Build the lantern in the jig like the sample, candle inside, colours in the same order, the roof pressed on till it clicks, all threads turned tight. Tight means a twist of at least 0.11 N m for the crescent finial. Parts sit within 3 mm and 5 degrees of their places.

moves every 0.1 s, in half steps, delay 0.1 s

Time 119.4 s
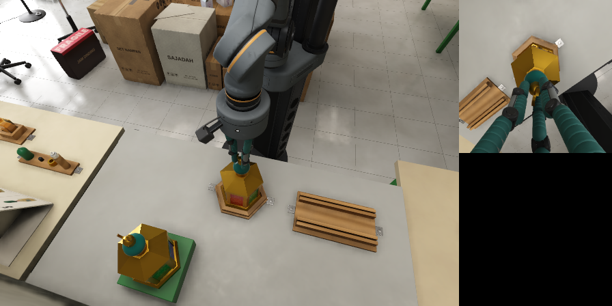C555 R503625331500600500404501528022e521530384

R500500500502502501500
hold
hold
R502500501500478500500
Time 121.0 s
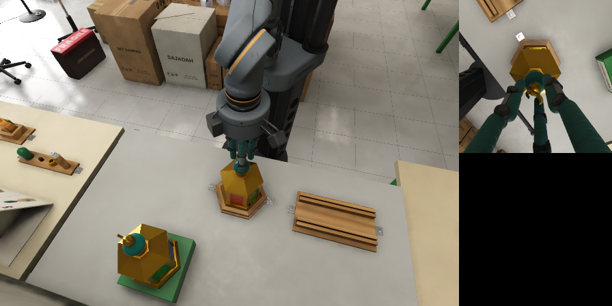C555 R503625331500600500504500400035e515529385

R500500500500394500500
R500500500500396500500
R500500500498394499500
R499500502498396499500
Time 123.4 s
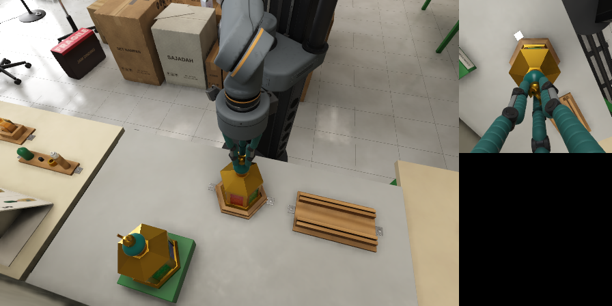C555 R504625331501600501517499599020e505530386

R498500499502604501500
R501500498501604503500
R500500500501604503500
R500500500502604501500
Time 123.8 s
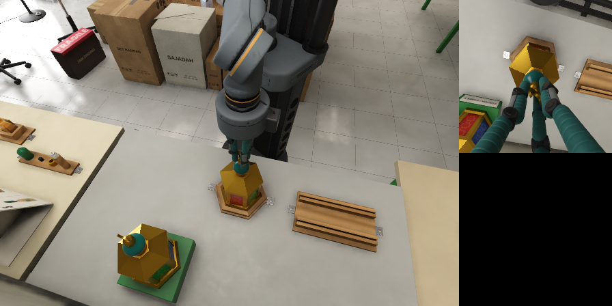C555 R504625331501600500582499557020e508529386

R500500500502604501500
R500500500502604501500
R500500500503604499500
R500500500503604499500
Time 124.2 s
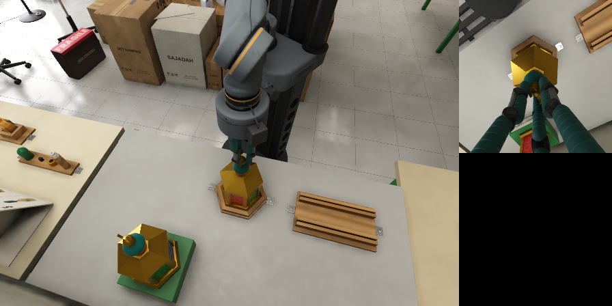C555 R503625331501600499598499481020e511528386

R500500500503604499500
R500500500504604501500
R502500501504604501500
R502500501503606499500
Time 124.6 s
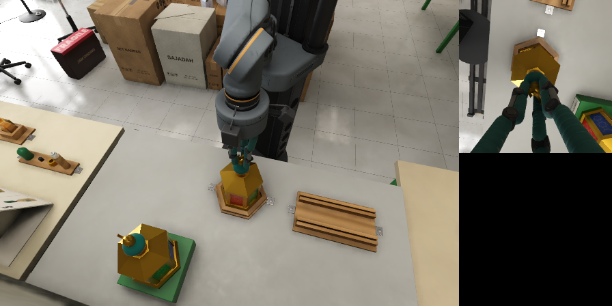C555 R503625331501600500555499416020e513529385

R502500501503604499500
R502500501504604498500
R502500501504604498500
R502500501504604498500
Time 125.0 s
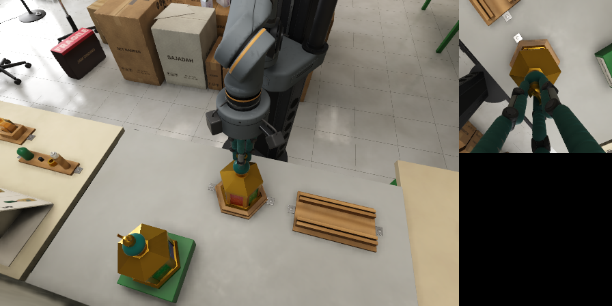C555 R503625331500600499478499403020e516529385

R502500501504604498500
R502500501502604497500
R502500501502604497500
R501500498502604497500
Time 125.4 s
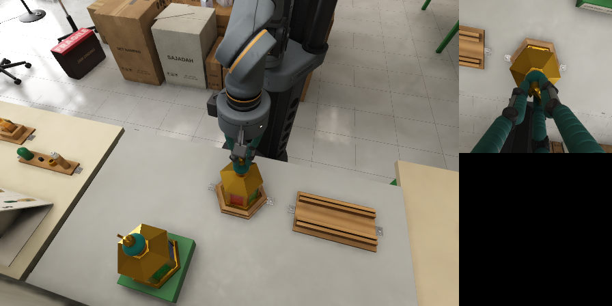C555 R503625331499600500414499448020e519529385

R501500498502600497500
R503500499502582497500
R503500499501560496514
R503500499499534497500
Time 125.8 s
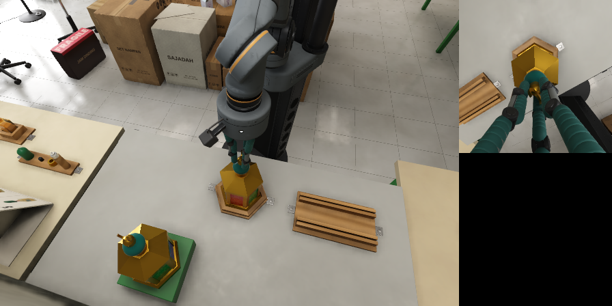C555 R503625331499600500402499518020e521530384

R500500500499514497500
hold
hold
hold
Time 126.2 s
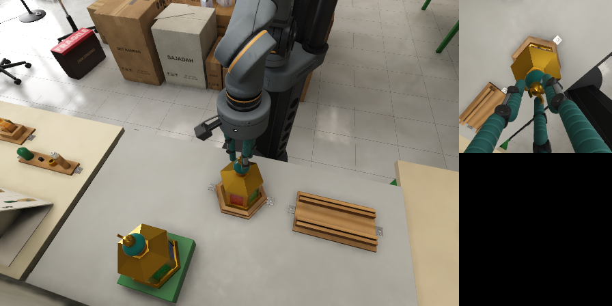C555 R504625331500600500406500534034e521530384

R500500500
hold
hold
R500500500500478500500
R500500500500452500500
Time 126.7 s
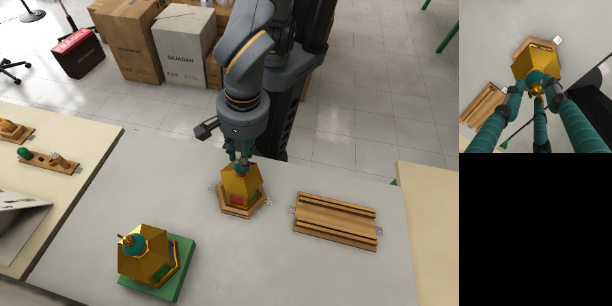C555 R504625331501600500405501532034e521530384

R500500500500424500500
R500500500500404500500
R500500500497396501500
R500500500497394501500
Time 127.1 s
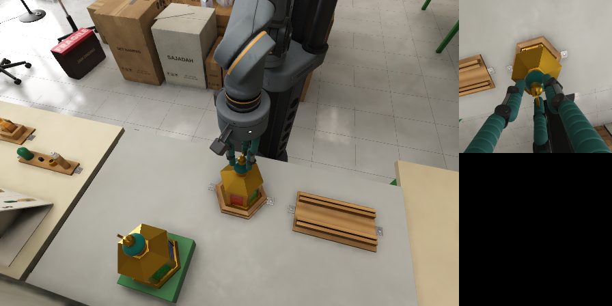C555 R504625331500600501404501471034e519530383

R500500500498394499500
R500500500498394499500
R498500499498396499500
R499500502500394500500
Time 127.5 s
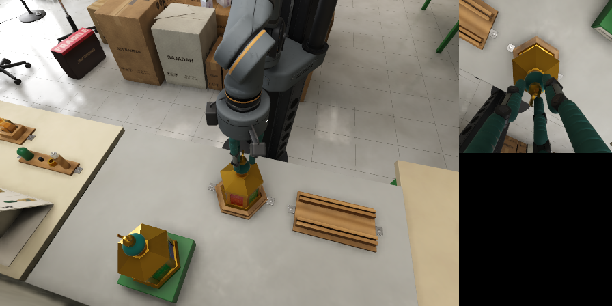C555 R504625331500600500456500410034e517529384

R499500502500394500500
R500500500498396499500
R500500500498396499500
R500500500498394499500
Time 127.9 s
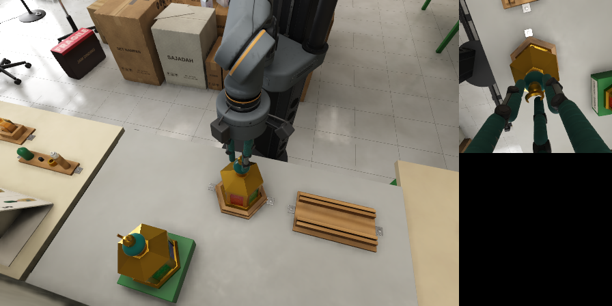C555 R503625331500600500534500406034e514529385

R500500500498394499500
R500500500498394499500
R500500500500396500500
R500500500500396500500
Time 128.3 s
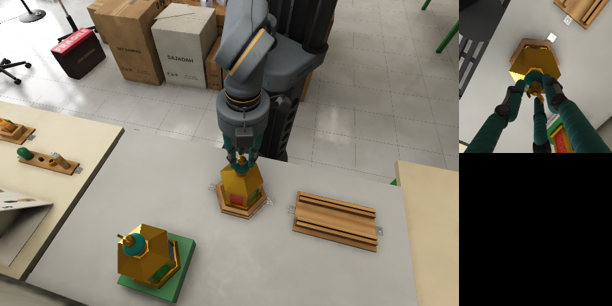C555 R504625331500600500592500460034e511529385

R500500500498396499500e494500501
R500500500498394499500
R500500500498394499500
R500500500500396500500
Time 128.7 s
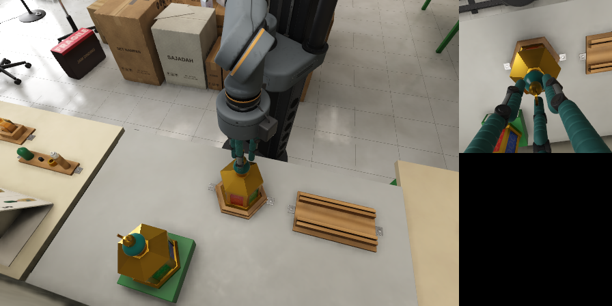C555 R504625331500600500592500539034e509529386

R500500500500396500500
R500500500498394499500
R500500500498394499500
R499500502498398499500
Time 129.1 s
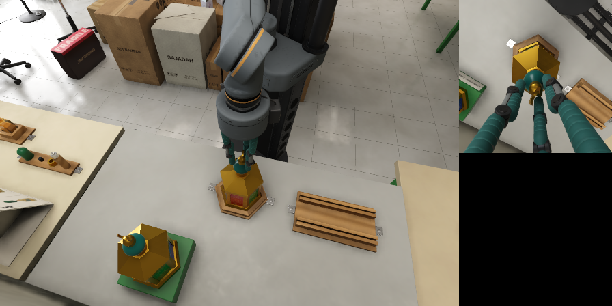C555 R504625331501600500535500593034e506529386

R500500500500416500500
R500500500500442500466
R500500500500470500500
R500500500498494499500
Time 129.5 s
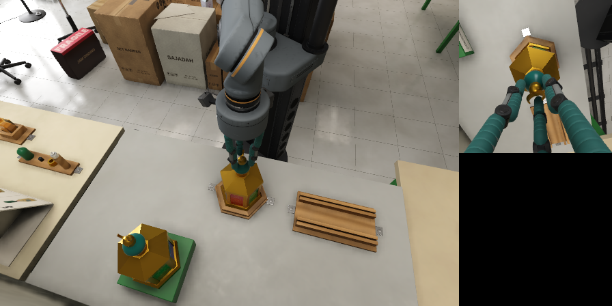C555 R504625331501600501480499598031e505530386

R498500499500504500500
R498500499500510500500
R498500499500526500500
R500500500502546501500
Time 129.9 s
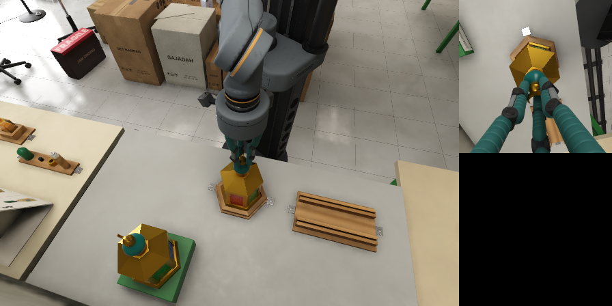C555 R504625331501600500485500599021e504530386

R500500500502574501500
R500500500502594501500
R500500500502604501500
R500500500503604499500
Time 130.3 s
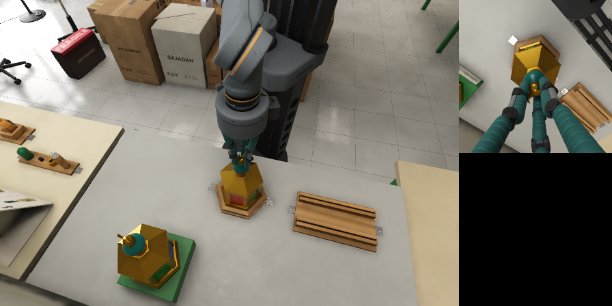C555 R504625331501600499544500590020e506529386

R500500500503604499500
R500500500503604499500
R502500501504606498500
R502500501504606498500
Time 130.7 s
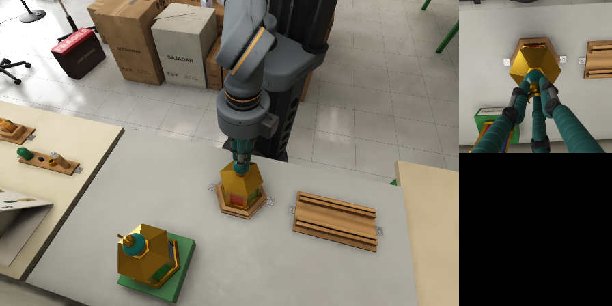C555 R503625331500600499595500531020e508529386

R502500501504606498500
R502500501502606497500
R502500501502604497500e516500494
R502500501502604497500
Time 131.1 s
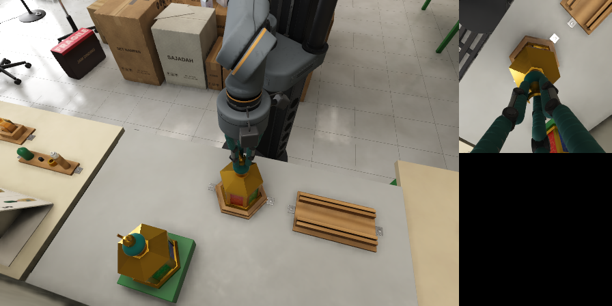C555 R503625331499600499588500452020e511528386

R503500499502604497500
R503500499502604497500
R501500498501606496500
R501500498499606497500
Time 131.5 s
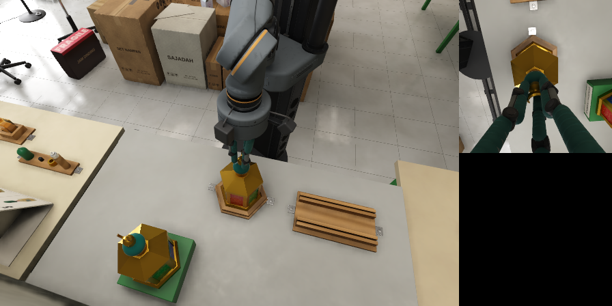C555 R503625331499600500527501404020e515529385

R501500498499604497500
R501500498499604497500
R501500498499604497500
R501500498499606497500
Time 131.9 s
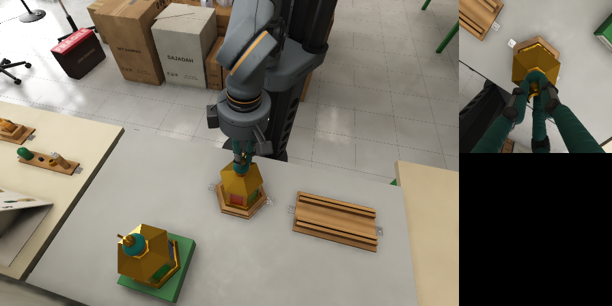C555 R503625331499600501449500414020e517529384

R501500498499604497500
R499500497498604499500
R499500497498604499500
R499500497500600500500
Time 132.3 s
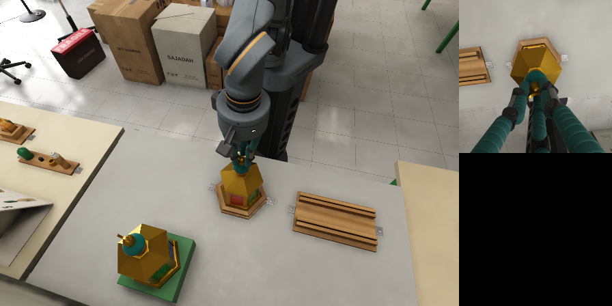C555 R504626331500600501403501477020e519530383

R499500497500582500500
R498500499500558500515
R500500500500534500500
R498500499499514502500
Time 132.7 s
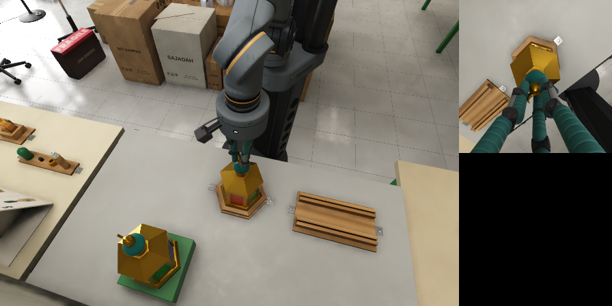C555 R504626331501600501405501532023e521530383

R500500500
hold
hold
hold
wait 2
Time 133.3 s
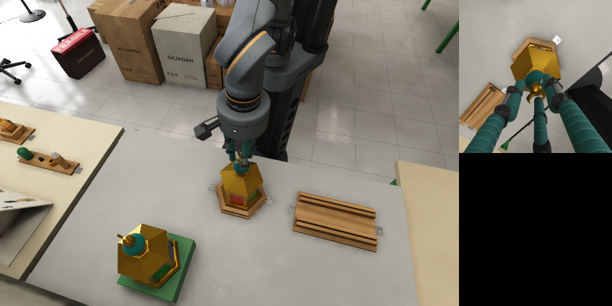C555 R504625331500600500406500535035e521530384

R500500500500478500500
R500500500500450500500
R500500500500424500500
R498500499498406499500
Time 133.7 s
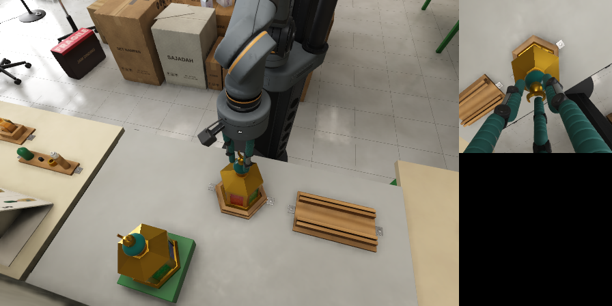C555 R504626331500600500400500510035e521530384

R498500499498396499500
R500500500498396499500
R502500501498396499500
R500500500498394499500
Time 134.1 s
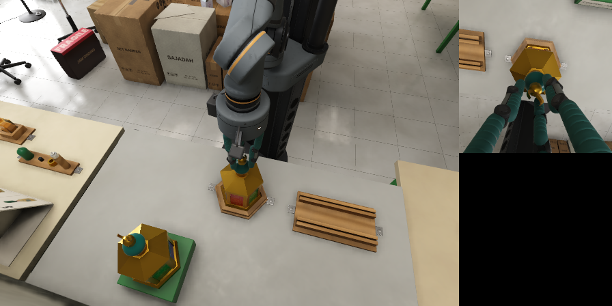C555 R504626331501600500423501436035e518529384

R500500500500394500500
R499500502500396500500
R500500500498394499500
R500500500498394499500
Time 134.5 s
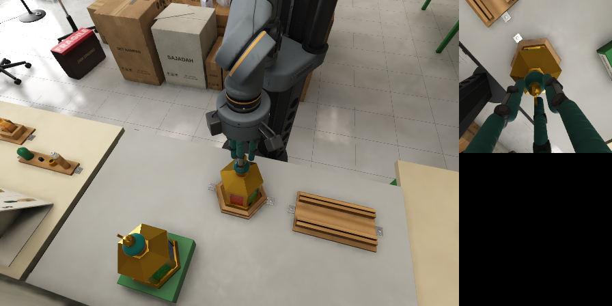C555 R504626331500600501493501400035e516529384

R499500502498396499500
R500500500498396499500
R500500500498394499500
R500500500498394499500
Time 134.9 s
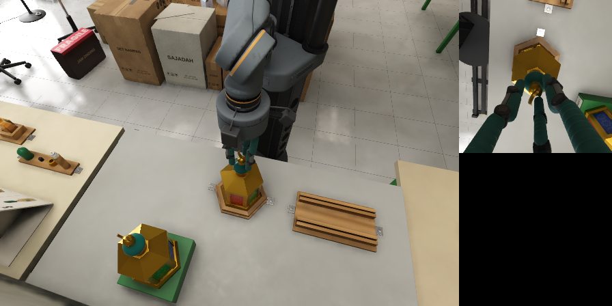C555 R504626331500600500568500426035e513529385

R500500500498396499500
R500500500498396499500
R500500500500396500500
R500500500500396500500
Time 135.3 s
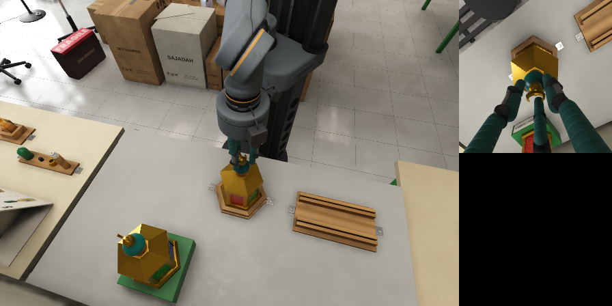C555 R504626331500600500600500498035e510529386

R500500500498394499500
R500500500498394499500
R500500500498394499500
R500500500500396500500e496502499
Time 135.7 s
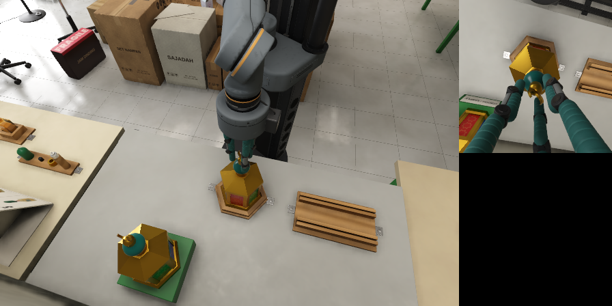C555 R504625331500600500570500571035e507529386

R500500500500394500500
R500500500498398499500
R497500501498418499500
R497500501500440500465
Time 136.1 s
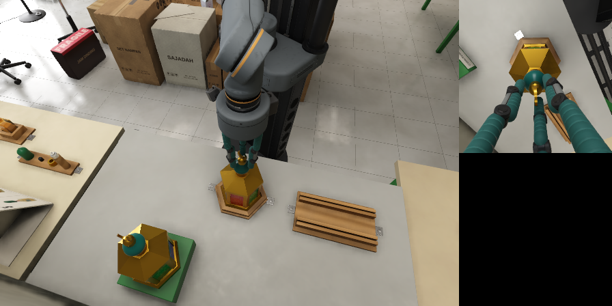C555 R504626331501600500500500600035e505529386

R500500500500470500500
R503500499500494500500
R500500500500504500500
R498500499500508500500
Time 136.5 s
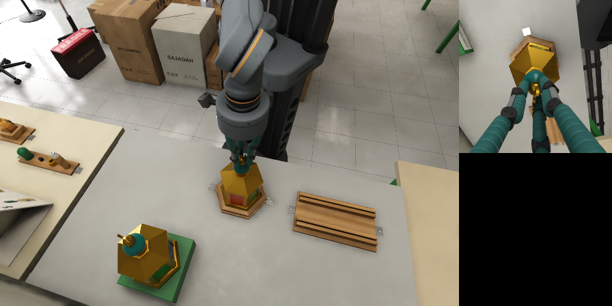C555 R504626331501600501481499598022e504530386

R498500499500526500500
R500500500500546500500
R500500500500572500500
R500500500501592498500
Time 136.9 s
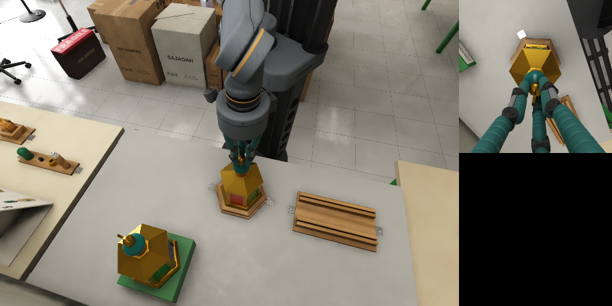C555 R504626331500600500508500600020e505530386

R500500500501600498500
R500500500501602498500
R500500500501600498500
R500500500501602498500
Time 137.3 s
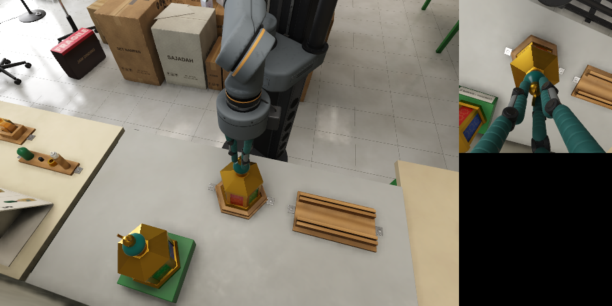C555 R503626331500600500575500567020e507529386

R501500498501602498500
R501500498501602498500
R501500498501602498500
R500500500499602497500e516498499
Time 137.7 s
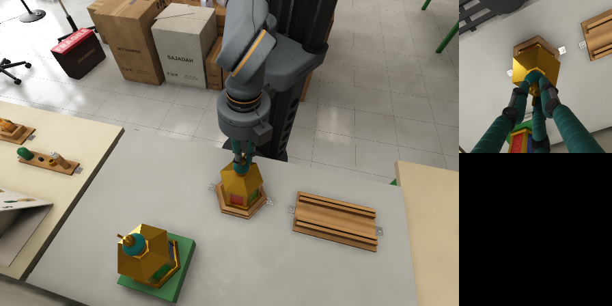C555 R504626331500600501600500495020e509529385

R500500500498602499500
R501500498500602500500
R499500497500600500500
R498500499500602500500
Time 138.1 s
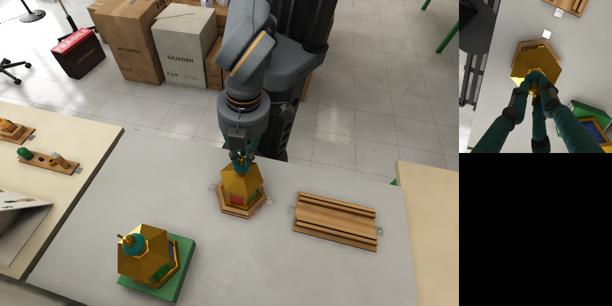C555 R504626331500600501567500426020e513529384

R498500499500602500500
R499500497500602500500
R499500497502600501500
R498500499502600501500
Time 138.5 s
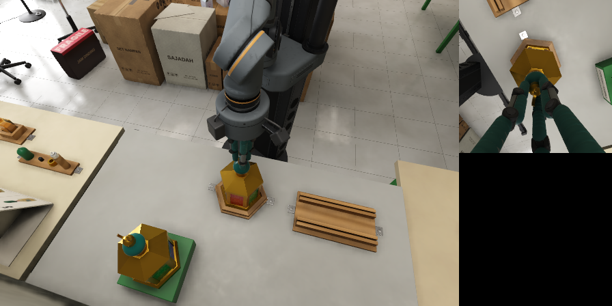C555 R504626331501600500495500400020e515529384

R500500500502602501500
R500500500502602501500
R500500500502602501500
R500500500502598501500
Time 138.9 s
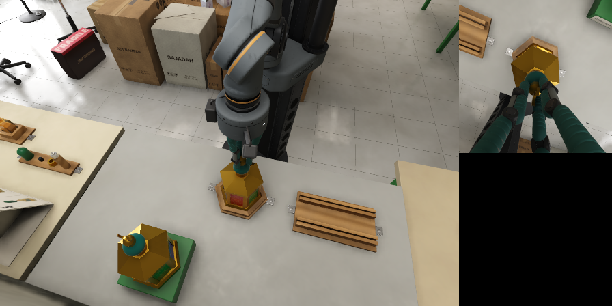C555 R504626331501600500427501432020e518529384

R500500500502572501500
R500500500502544501500
R498500499502522501500
hold
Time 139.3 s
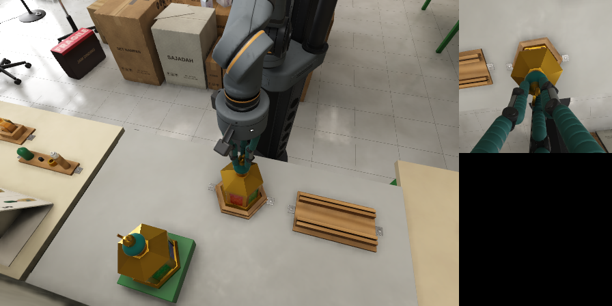C555 R504626331501600499404501472020e519529384

hold
R500500500502502501520
hold
hold
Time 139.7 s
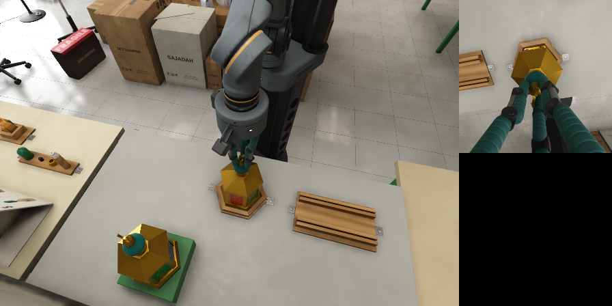C555 R503626331502600500404501473025e519529384

hold
hold
hold
R500494500
